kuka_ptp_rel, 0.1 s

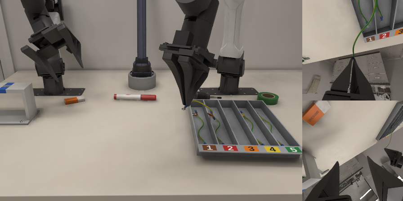R joints 12 -58 146 47 71 19, 213 -197 123, 59 46 -67, -18 88 45, 75. L joints 29 12 93 46 88 -8, 419 102 124, 41 -27 -87, 60 80 3, 5. Camera 924 21 344, -92 1 -40, 1 100 0

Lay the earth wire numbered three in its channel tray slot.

L: PTP_REL {A1 -2.74, A2 -3.51, A3 3.94, A4 -0.91, A5 1.41, A6 3.08}
L: GRIP(3.4)
